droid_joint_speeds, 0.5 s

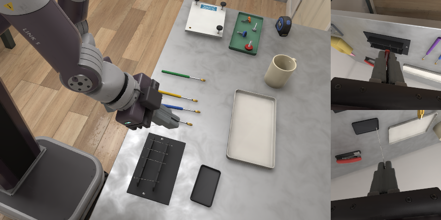R joints -21 19 67 69 -6 -21 21, 545 3 253, 66 29 -70, -20 96 21, 2. L joints -18 36 72 92 -8 -62 16, 366 64 131, 60 -32 -73, 21 95 -23, 8. Torso joints 910. Camera 622 -331 762, -16 57 -81, 93 37 8

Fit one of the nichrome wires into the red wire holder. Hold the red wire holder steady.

[-0.03, -0.35, -0.01, 0.28, -0.14, -0.01, 0.14, 1.00, -0.27, 0.04, 0.04, -0.07, 0.08, -0.20, 0.11, 1.00, 0.000]
